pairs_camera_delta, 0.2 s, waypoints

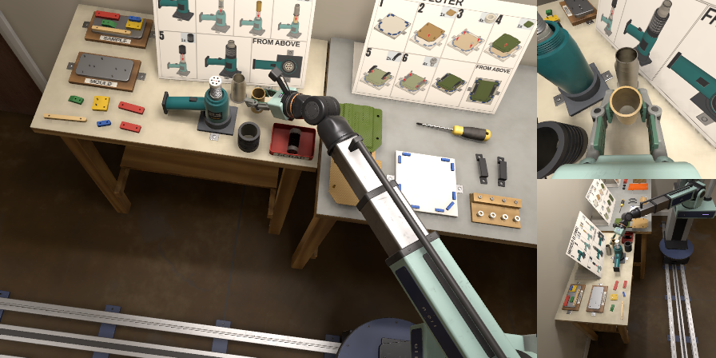R -36 -224 1187, -71 -26 65, 60 -72 36, 35. Base. Camera 1860, 7 -39 -92

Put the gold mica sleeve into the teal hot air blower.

position x=-4 y=-19 z=-51 grip=-10 | base forward=+0 left=+0 turn_left=+0.0
